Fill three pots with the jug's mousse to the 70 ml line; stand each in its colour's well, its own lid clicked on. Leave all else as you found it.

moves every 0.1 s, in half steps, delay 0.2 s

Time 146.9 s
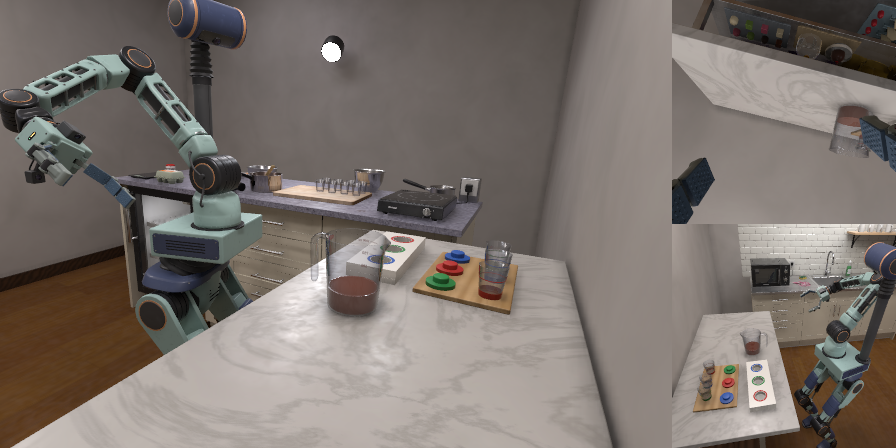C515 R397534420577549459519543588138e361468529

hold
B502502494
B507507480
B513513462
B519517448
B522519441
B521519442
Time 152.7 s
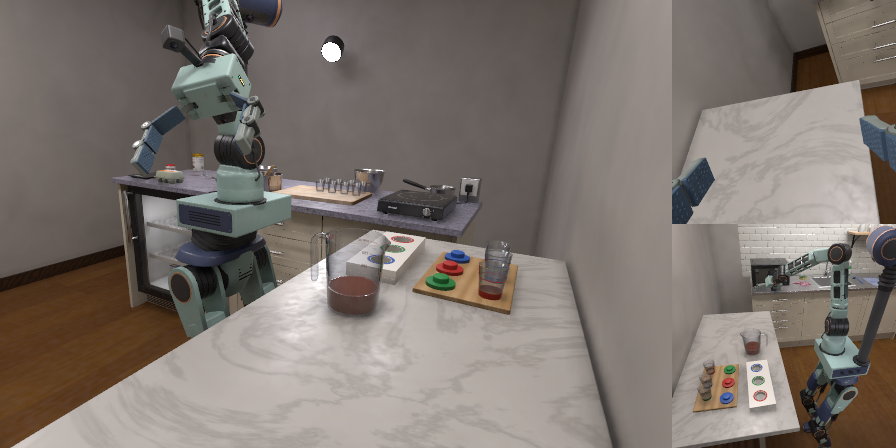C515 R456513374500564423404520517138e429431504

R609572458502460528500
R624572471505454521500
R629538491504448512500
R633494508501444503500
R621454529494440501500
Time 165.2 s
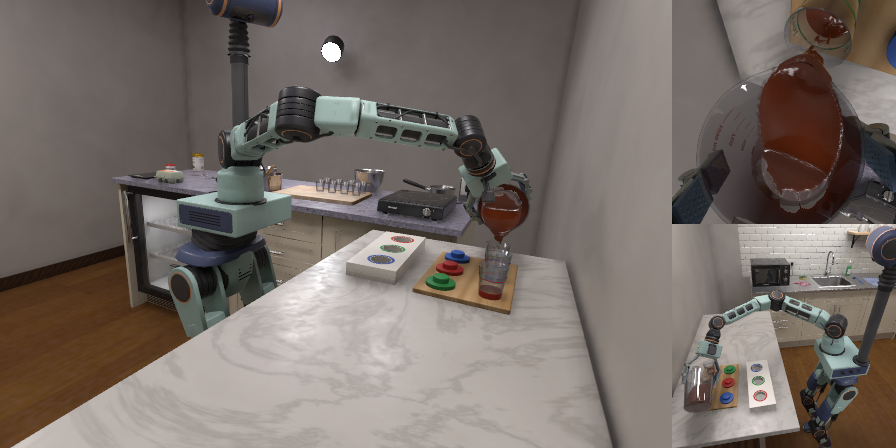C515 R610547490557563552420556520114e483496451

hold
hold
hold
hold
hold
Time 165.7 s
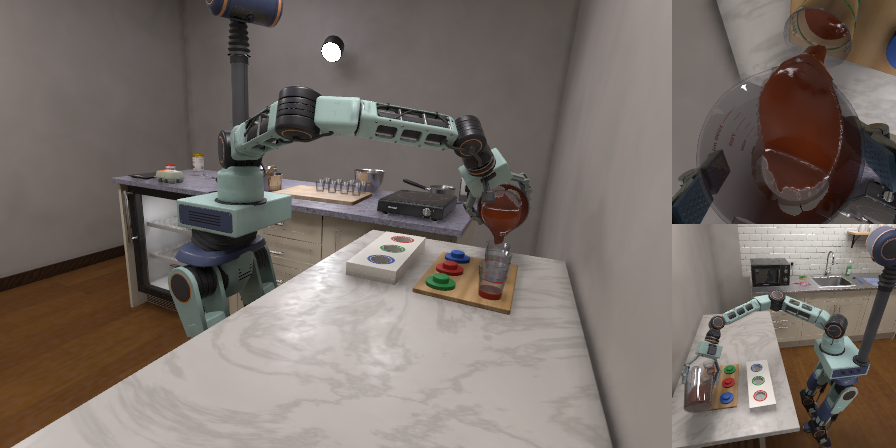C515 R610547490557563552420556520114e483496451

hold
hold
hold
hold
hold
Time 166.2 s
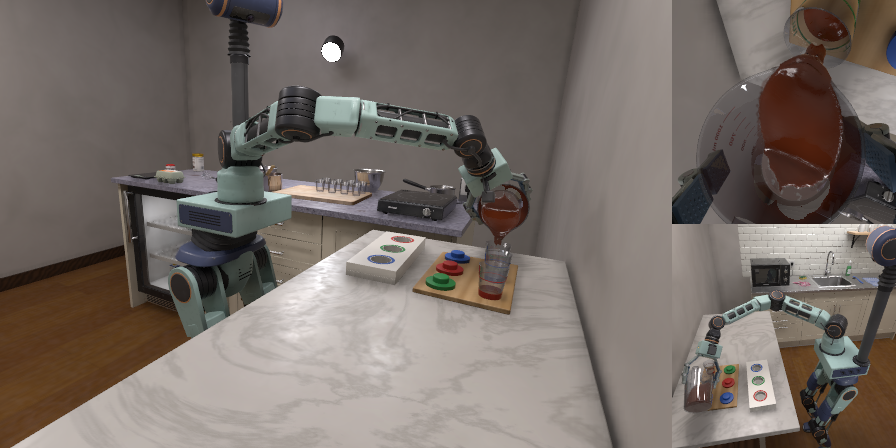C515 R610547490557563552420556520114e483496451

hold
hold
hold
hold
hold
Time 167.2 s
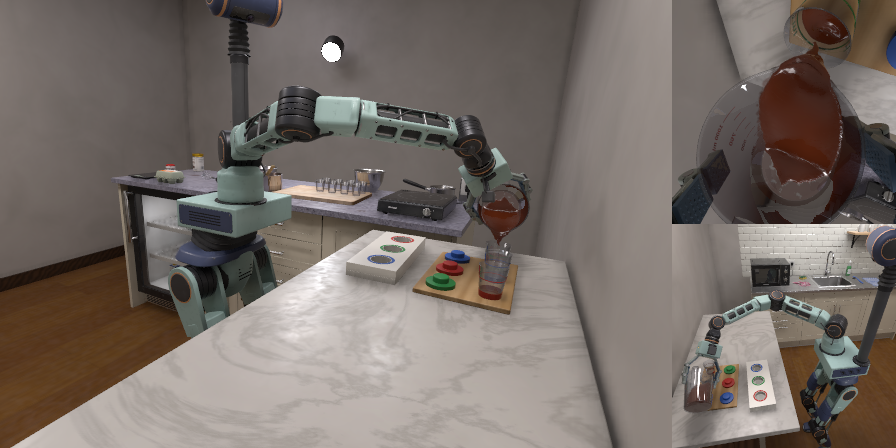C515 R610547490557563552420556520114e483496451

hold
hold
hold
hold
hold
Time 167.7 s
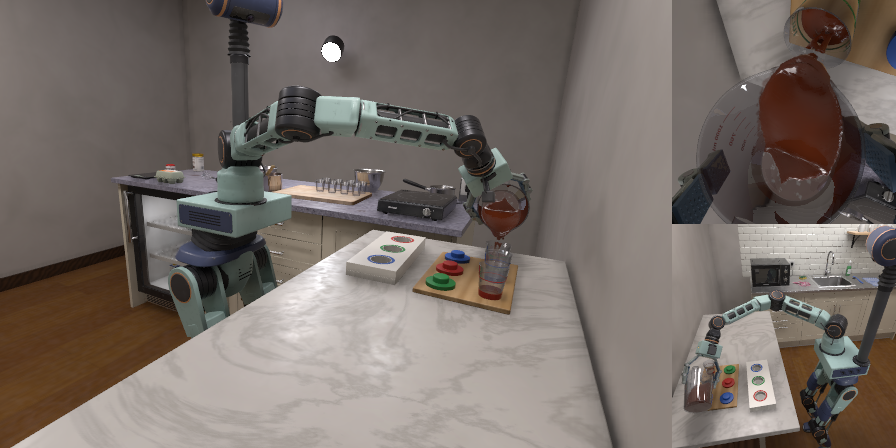C515 R610547490557563552420556520114e483496451

hold
hold
hold
hold
hold
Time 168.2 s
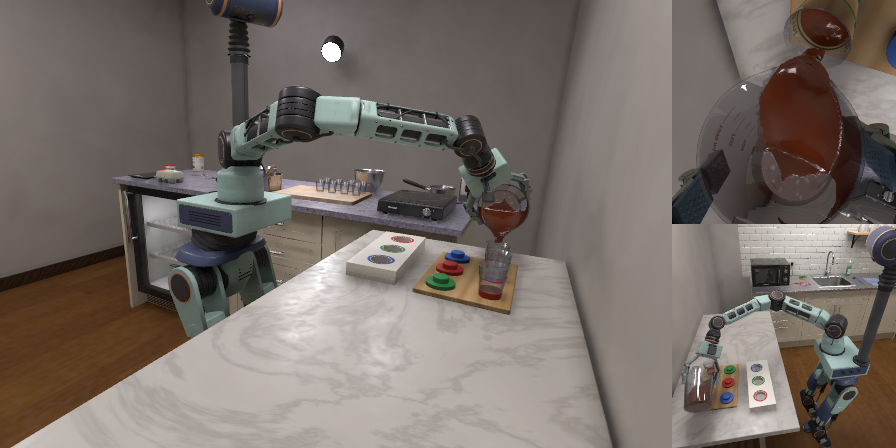C515 R610547490557563552420556520114e483496451

R499498502499500502500
R501498506489500505500
R504496512477500509500
R504492515472500510500
R504492512472500510500
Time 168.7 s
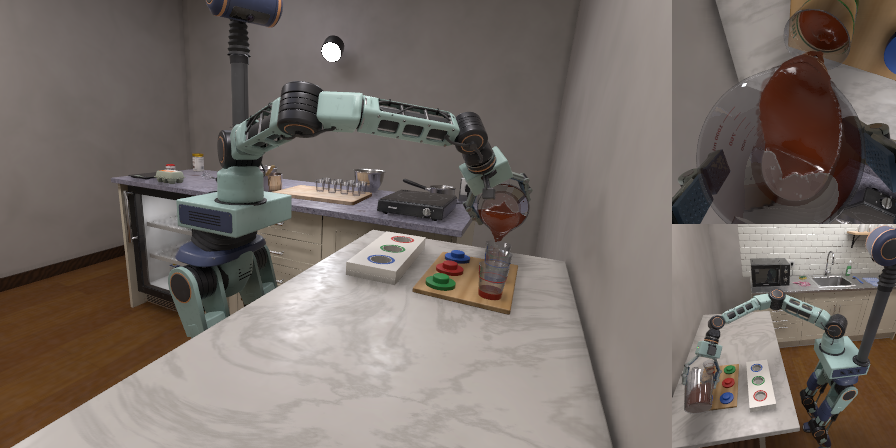C515 R610547490555568548418555517114e484493452

R503494509473500511500
R504494508473500511500
R503494507484500506500
hold
hold
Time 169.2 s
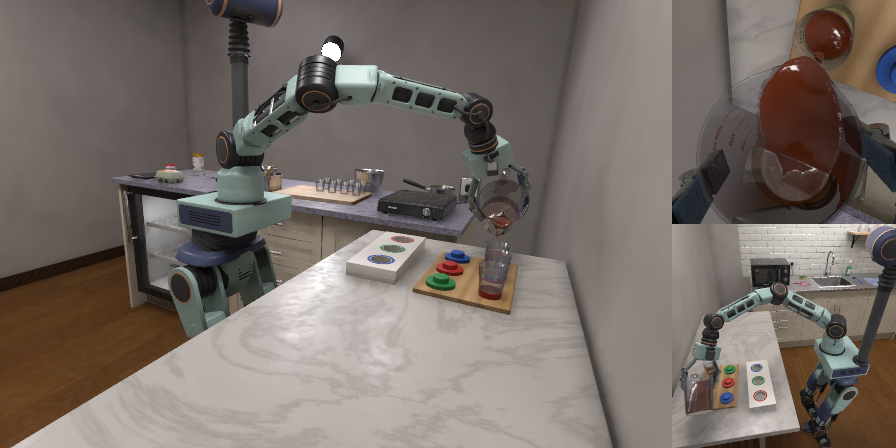C515 R612546493547583528413549503114e491479465

hold
hold
hold
hold
hold
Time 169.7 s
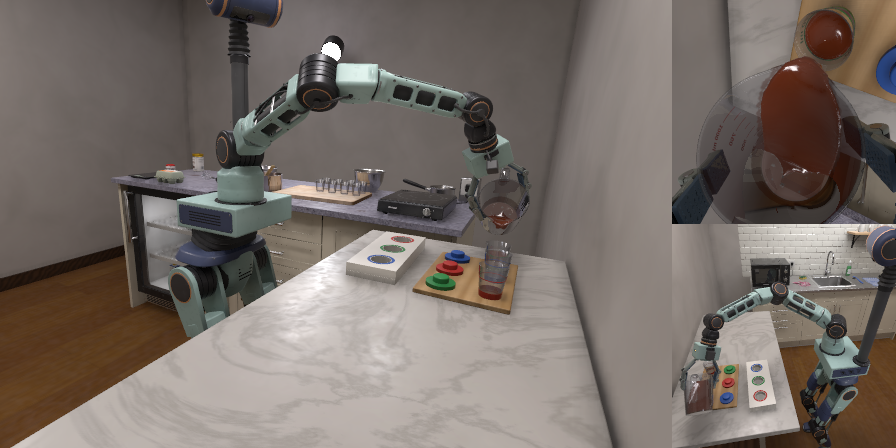C515 R612546493547584528413549503114e491479466

hold
R497492486500504500500
R494486469500512500500
R489486452501518498500
R489492442501522498500
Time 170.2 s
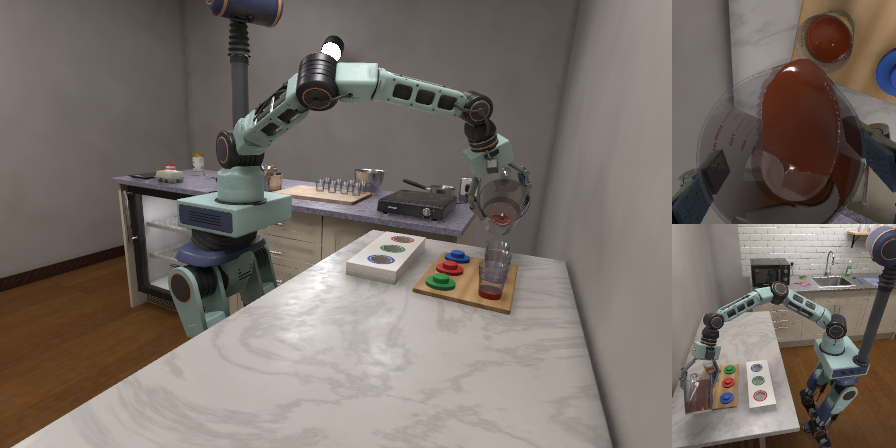C515 R612546491548584526413548505114e491478466

R489500444502518501500
R494504462502510501500
R496502481500504500500
hold
hold
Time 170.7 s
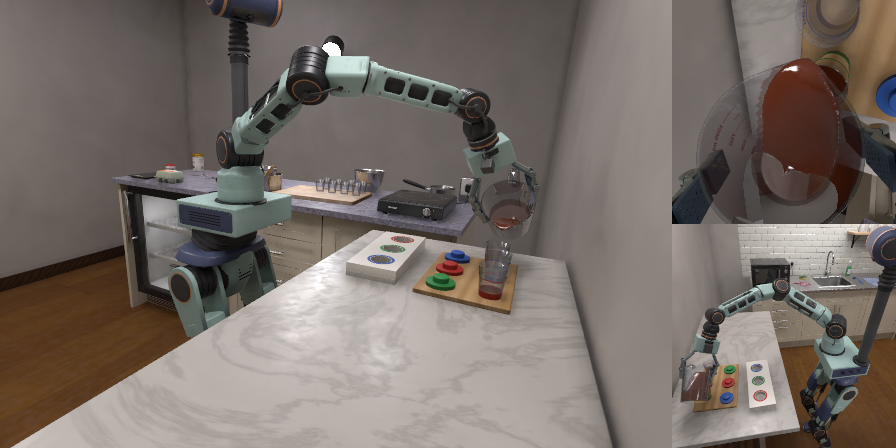C515 R609545479551584520414548518114e487475464

hold
R500498500
hold
hold
hold
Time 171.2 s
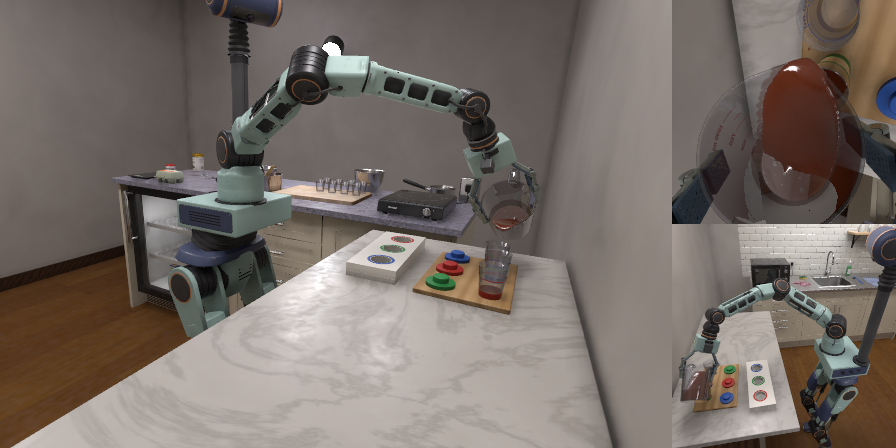C515 R609545479551584519414548518114e486475464

hold
hold
R492502490510500492500
R486504478522500486500
R483504469526500484500
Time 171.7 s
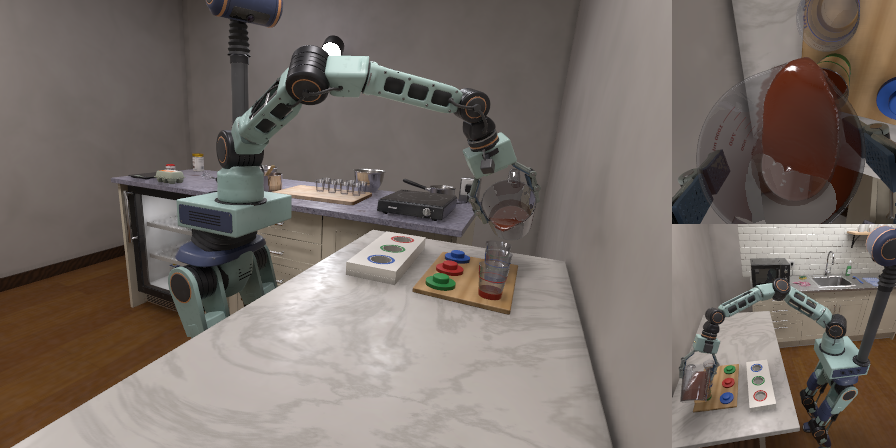C515 R609545479552583520414549518114e486475464

R484504470526500484500
R486506478525500485500
R487504479525500485500
R490502483525500485500
R492498487525500485500
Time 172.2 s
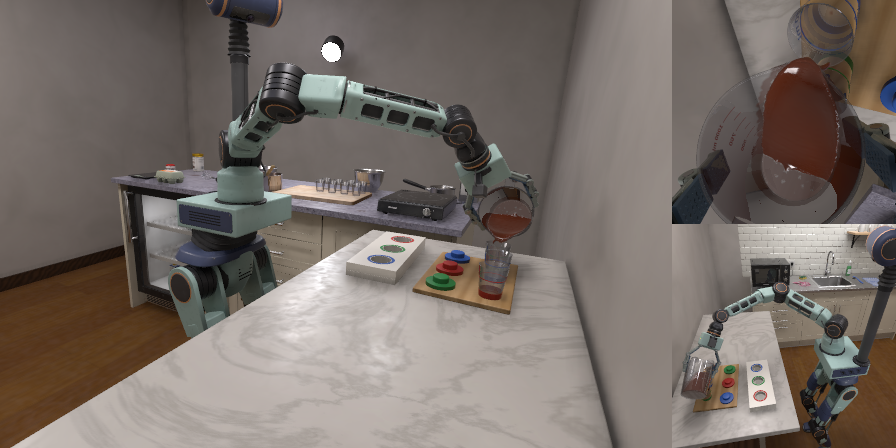C515 R605547472563569537422555530114e475486450

R495498494516500491500
hold
hold
hold
hold
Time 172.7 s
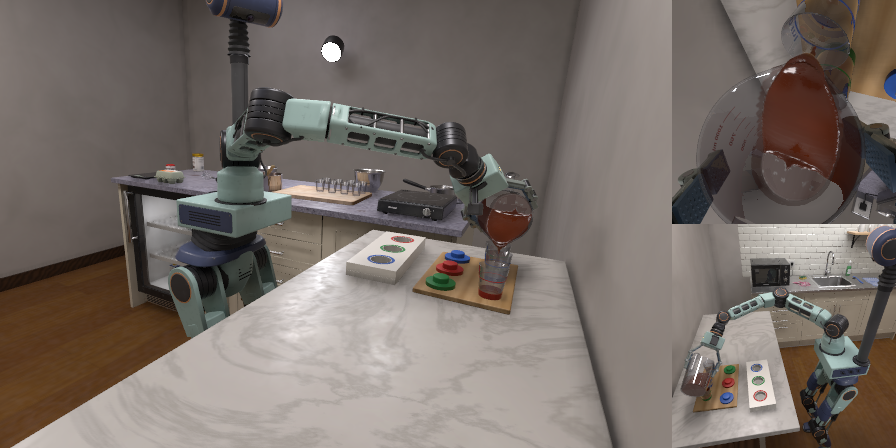C515 R604547470568558546426556538114e469498443

hold
hold
hold
hold
hold
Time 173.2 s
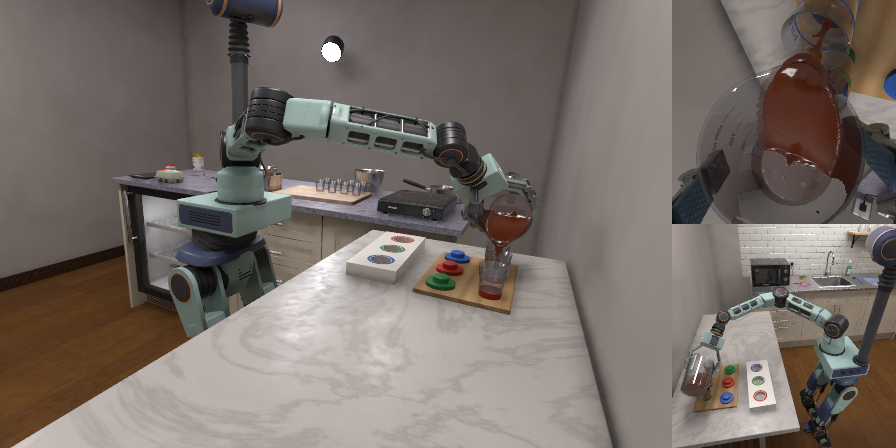C515 R604548470568558546426556537114e470497443

hold
hold
hold
hold
hold
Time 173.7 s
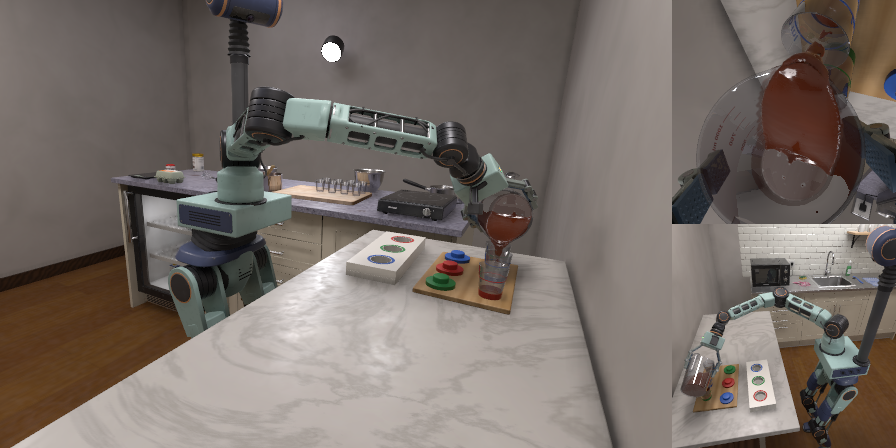C515 R604548470568558546426556537114e470497443

hold
hold
hold
hold
hold
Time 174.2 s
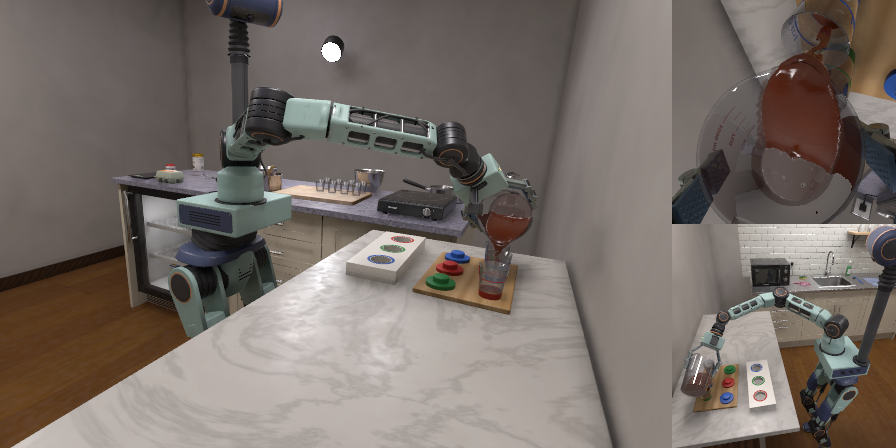C515 R604548470568558546426556537114e470497443

hold
hold
hold
hold
hold
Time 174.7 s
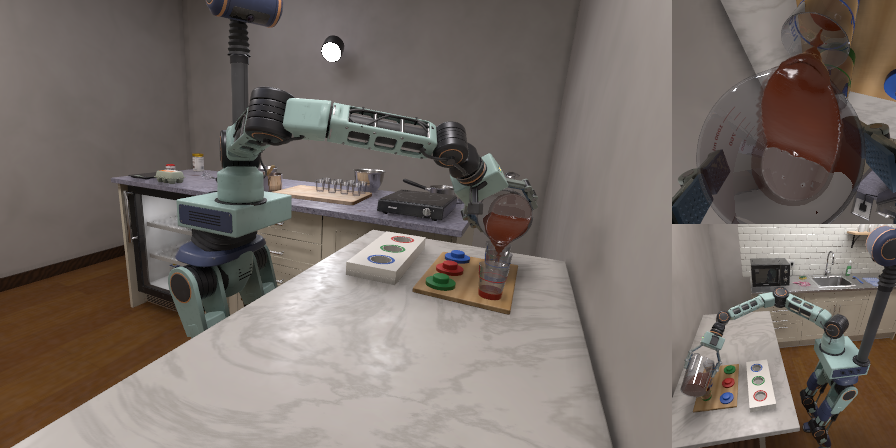C515 R604548470568558546426556537114e470497443

hold
hold
hold
hold
hold
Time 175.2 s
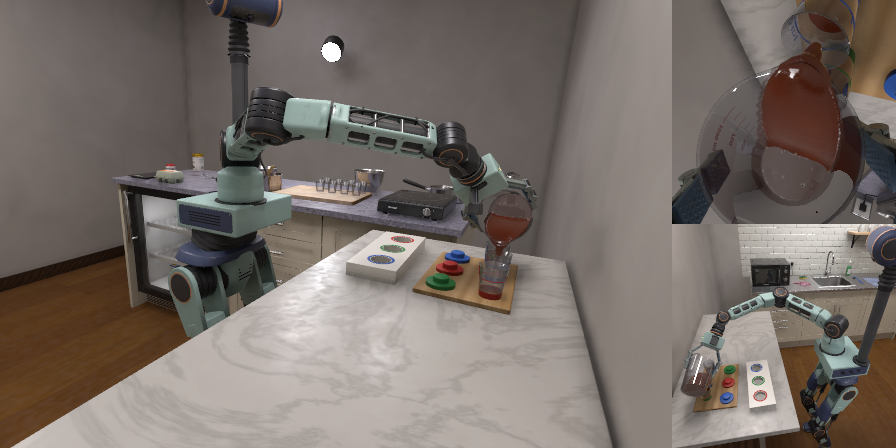C515 R604548470568558546426556537114e470497443

hold
hold
hold
hold
hold
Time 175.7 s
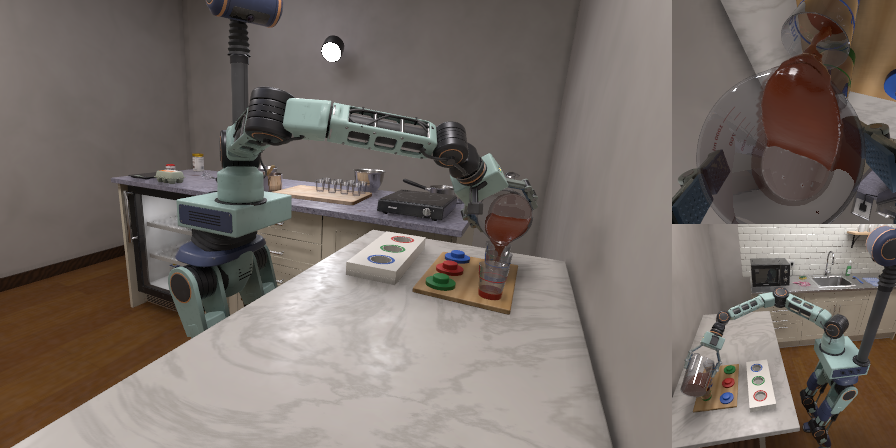C515 R604548470568558546426556537114e470497443

hold
hold
hold
hold
hold
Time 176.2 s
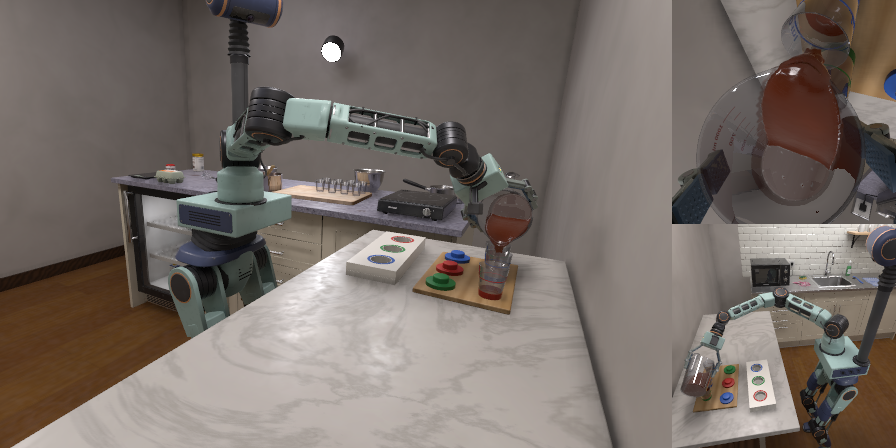C515 R604548470568558546426556537114e470497443

hold
hold
hold
hold
hold
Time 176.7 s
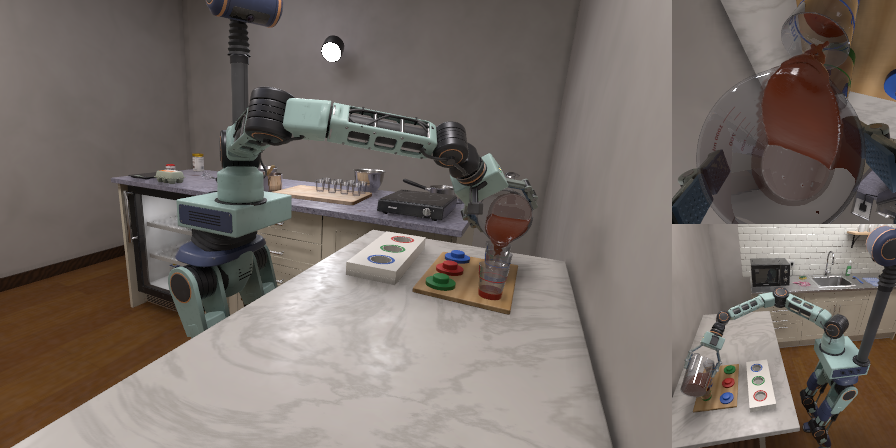C515 R604548470568558546426556537114e470497443

hold
hold
hold
hold
hold
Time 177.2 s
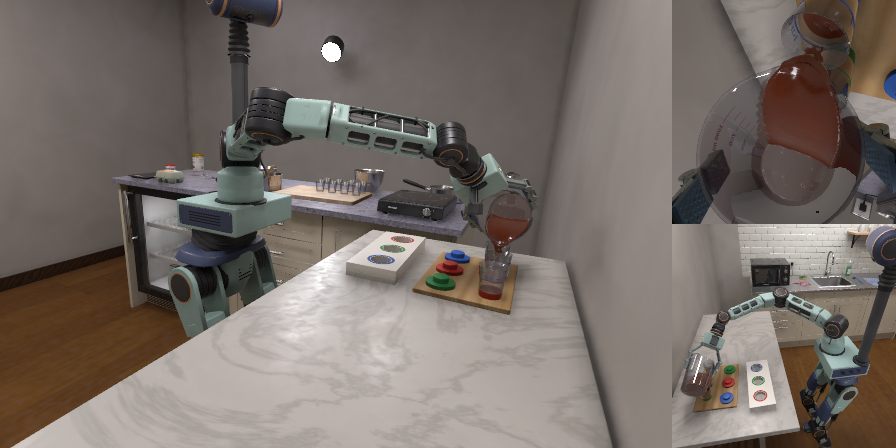C515 R604548470568558546426556537114e470497443

hold
hold
hold
hold
hold
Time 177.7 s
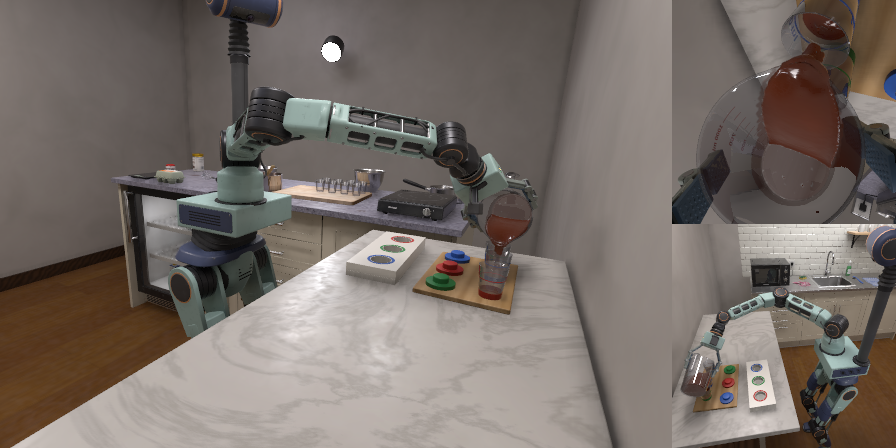C515 R604548470568558546426556537114e470497443

hold
hold
hold
hold
hold
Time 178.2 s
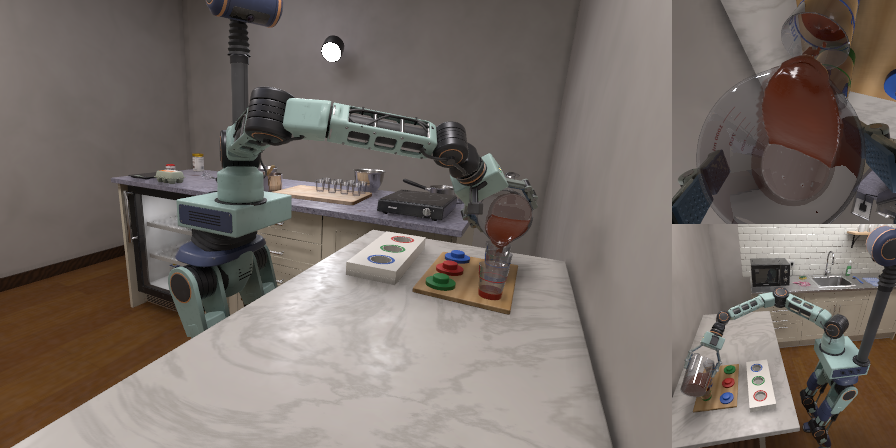C515 R604548470568558546426556537114e470497443

hold
hold
hold
hold
hold
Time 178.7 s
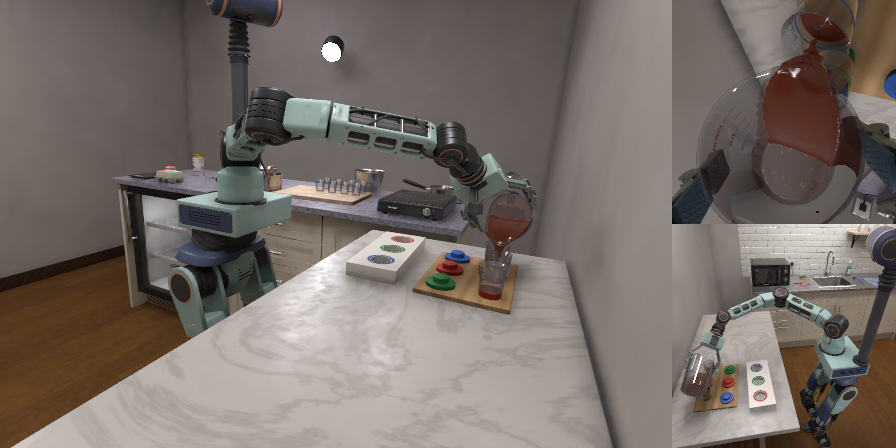C515 R604548470568558546426556537114e470497443

hold
hold
hold
hold
hold
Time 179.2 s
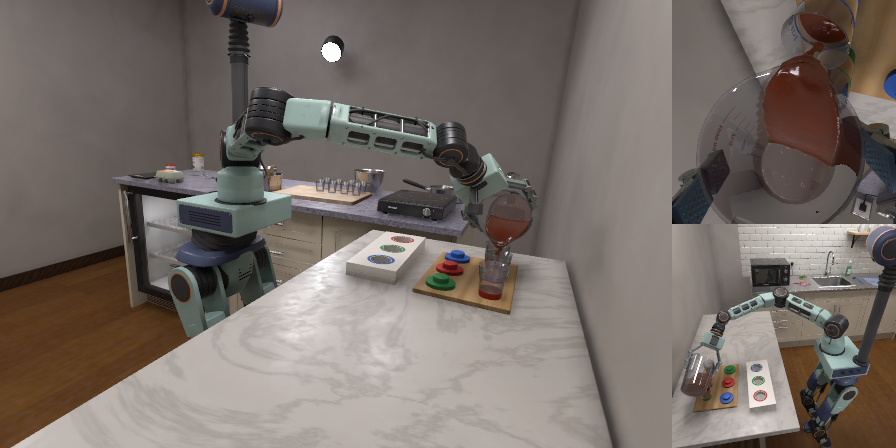C515 R604548470568558546426556537114e470497443

hold
hold
hold
hold
hold
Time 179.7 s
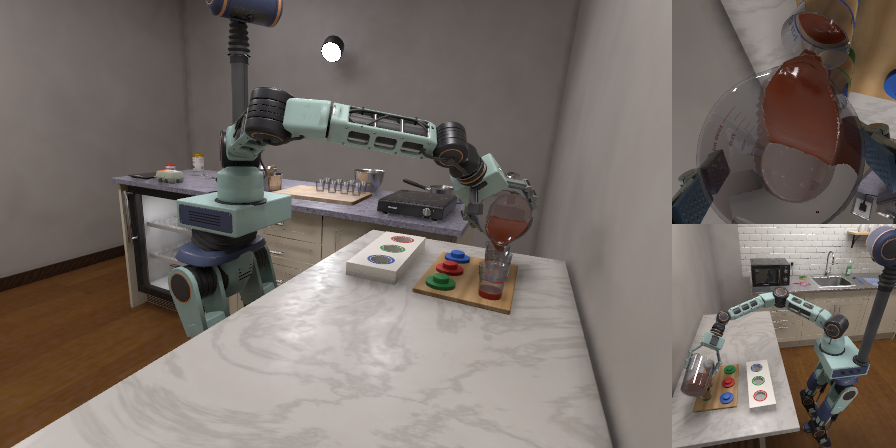C515 R604548470568558546426556537114e470497443

hold
hold
hold
hold
hold
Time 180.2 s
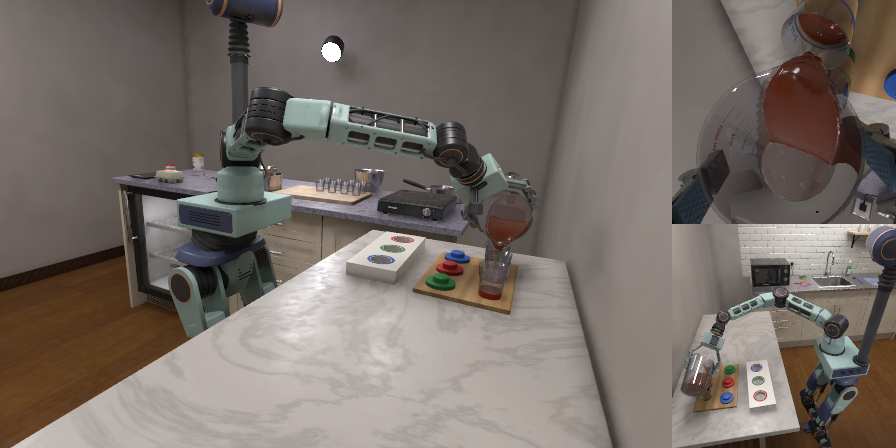C515 R604548470568558546426556537114e470497443

hold
hold
hold
hold
hold
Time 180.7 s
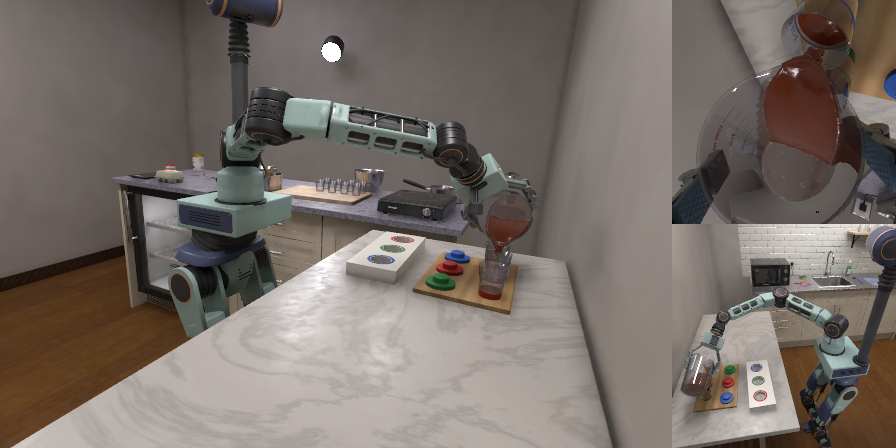C515 R604548470568558546426556537114e470497443

hold
hold
hold
R500498500500500500500
R502498504491500506500
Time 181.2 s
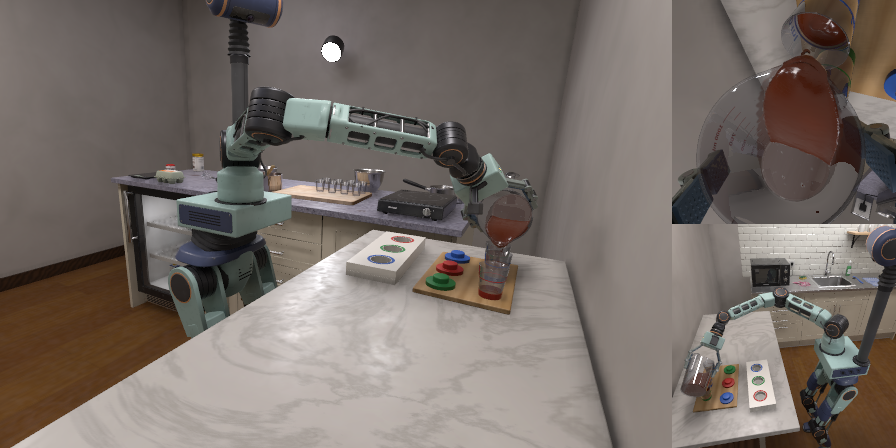C515 R604547470568558546426556537114e470497443

R505498511480500511500
R507496514475500515500
R505494513475500515500
R506492509477500513500
R504494508479500513500
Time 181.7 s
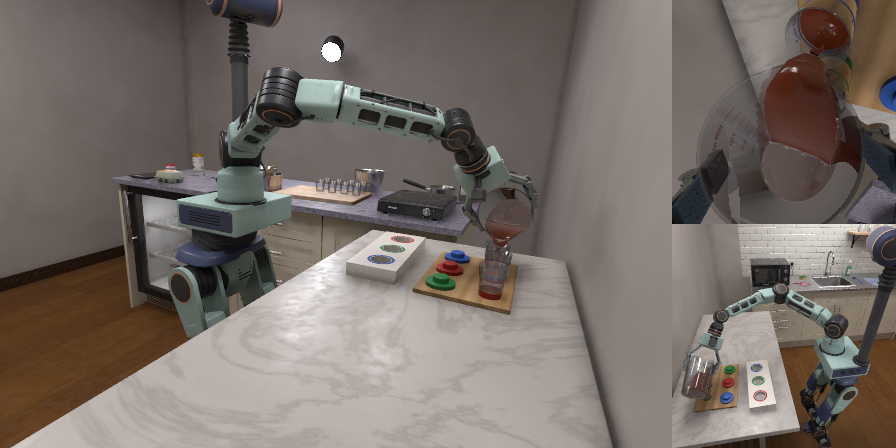C515 R605547472562570536421554529114e474488448

R504494505487502508500
hold
R498498499
hold
hold
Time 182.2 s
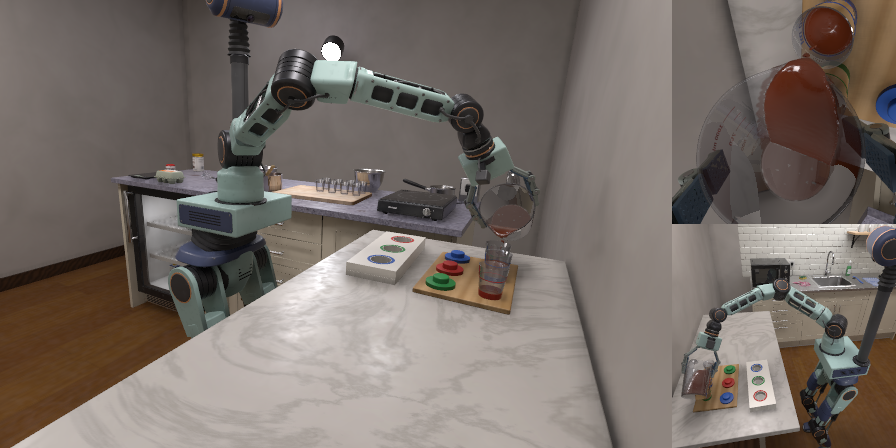C515 R606546473556579526417551523114e480479457

hold
hold
hold
hold
hold
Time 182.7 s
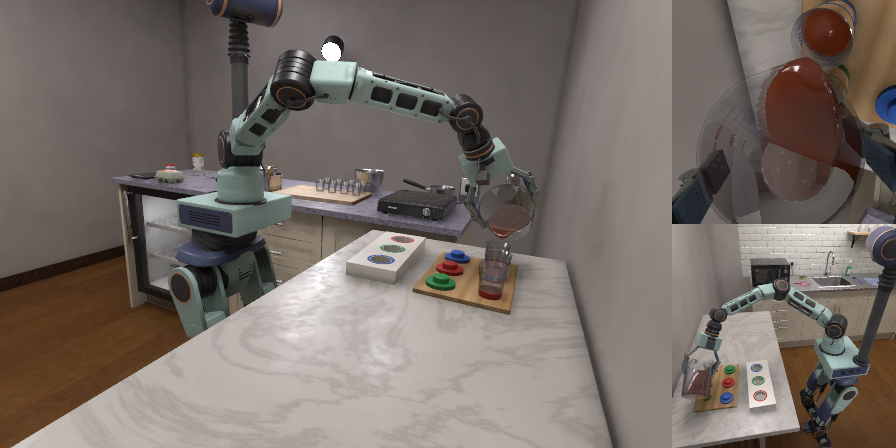C515 R606547473556579526417551523114e480479457

R498496496
R492490480500504500500
R483484457500510500500
R474482432501518498500
R469486414501522498500
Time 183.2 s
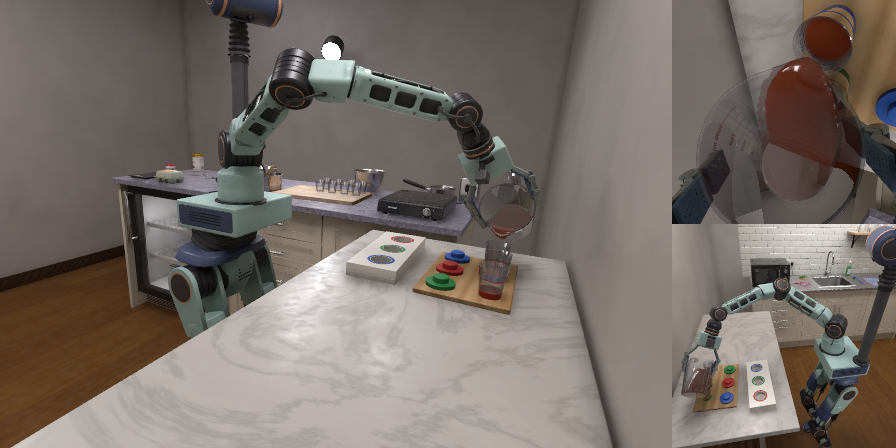C515 R605545470556579525418551525114e479478456

R471496425500516500500
R479502445500510500500
R489502473500506500500
R497498491
hold
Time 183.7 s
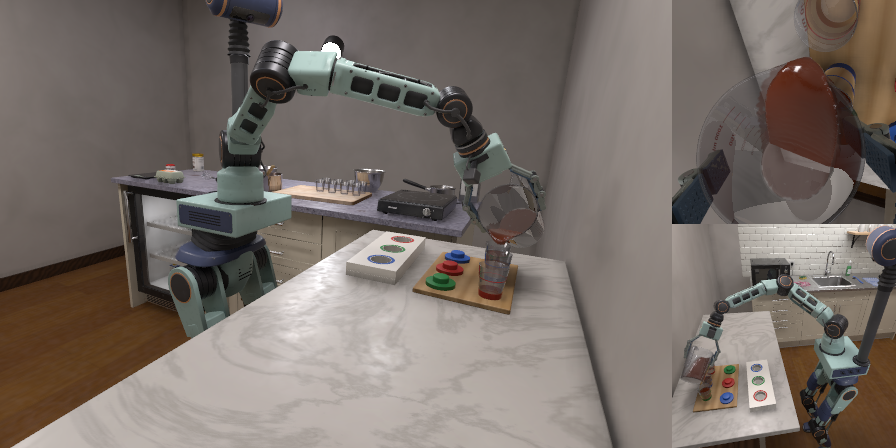C515 R599544452560579517422551536114e471476453

hold
R493508493510500492500
R487516487520500482500
R485516480525500478500
R485508480523500480500
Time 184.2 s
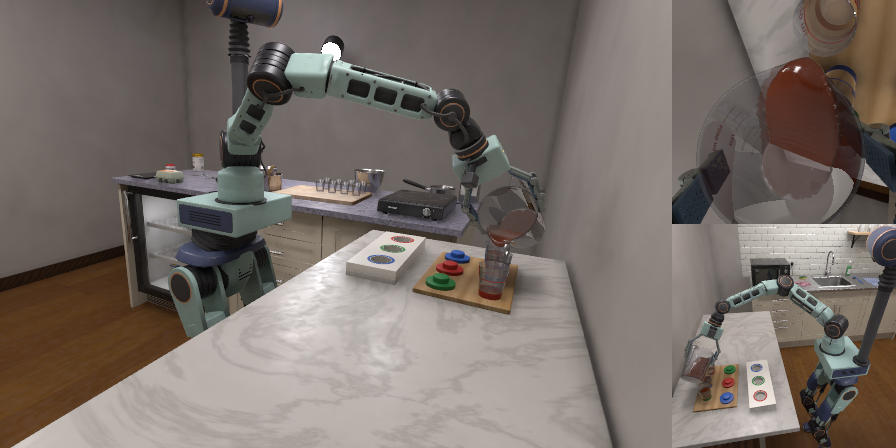C515 R598545451562576519424553539114e470477452

R486502485522500481500
R487500487521500480500
R488494485522500479500
R489492488522500481500e465560476
R493492493513500487500e483528489
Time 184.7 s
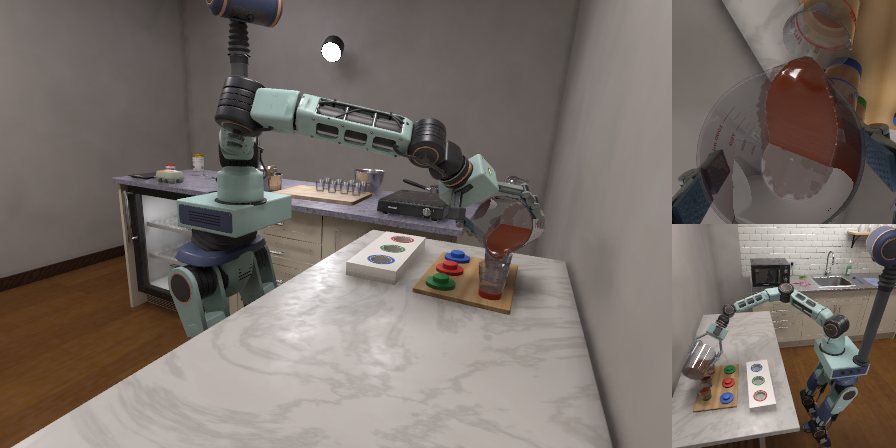C515 R594547446575557533435557550114e457494440

Re494502498
R499498502501500498500
Re502494501
R498498499503500499500
Re502494501
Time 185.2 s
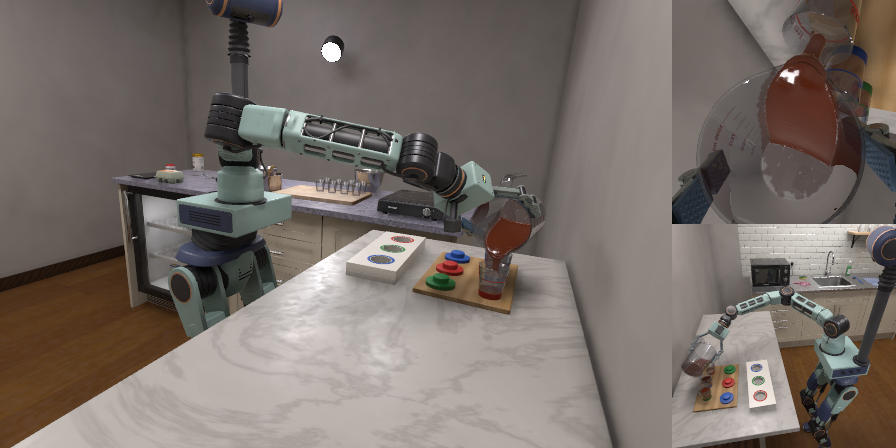C515 R593546445580547538440557555114e452500437

R497500501501500498500
R498498499e499494502
R498498499502500497500e502496501
hold
hold
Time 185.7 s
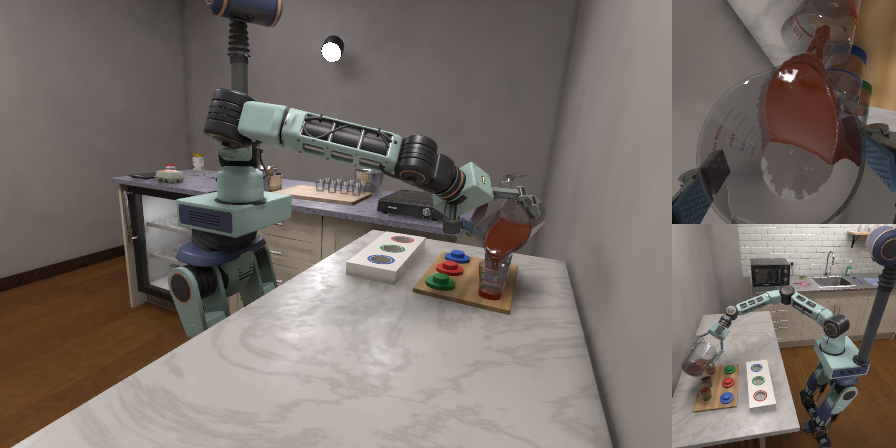C515 R593546444580547538440557556114e452499437

R498498499503500499500
hold
hold
R500498500501500498500
hold
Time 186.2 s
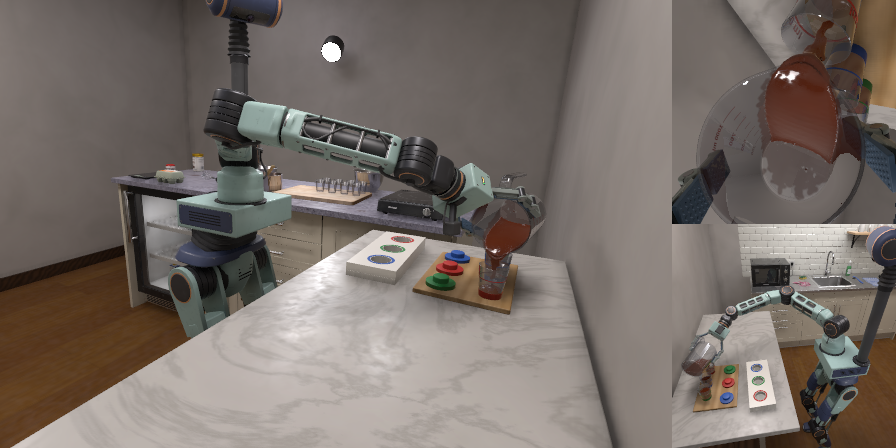C515 R593546444580546539440557556114e452499437

R498498499502500497500
hold
R498498499e499492502
hold
hold
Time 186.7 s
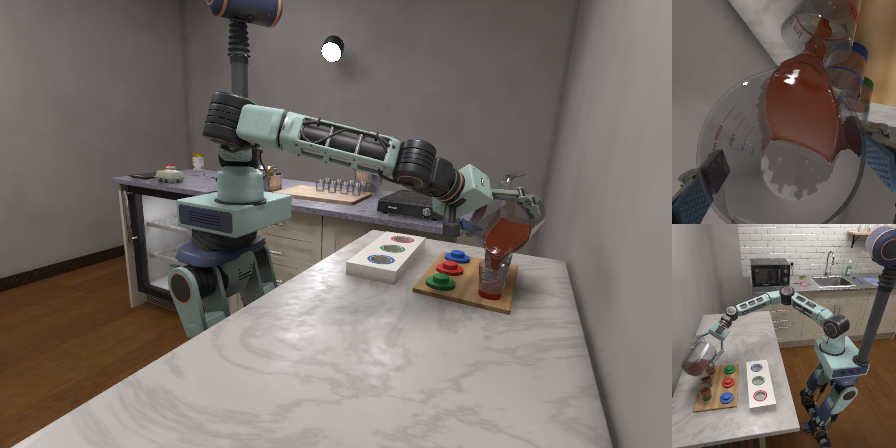C515 R593546444581544540441557557114e452501437

hold
hold
hold
hold
R497496498505500496500
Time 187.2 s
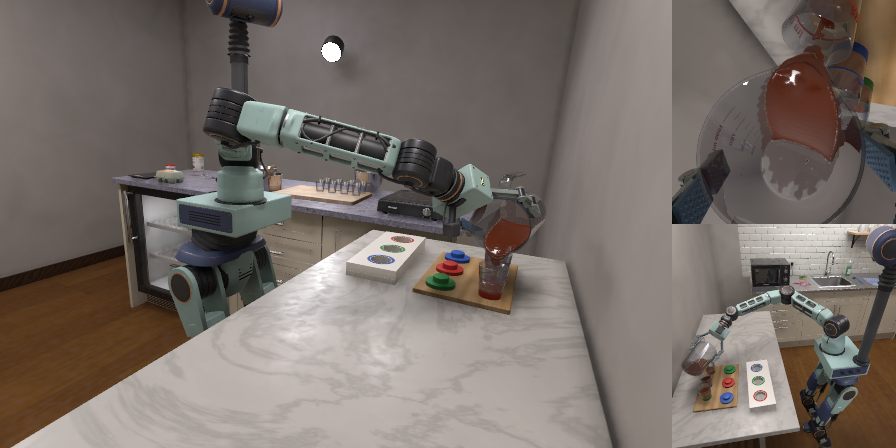C515 R593546444581544539441557557114e452499437

R495494497507500493500e492516494
R496496495506500495500
hold
hold
hold
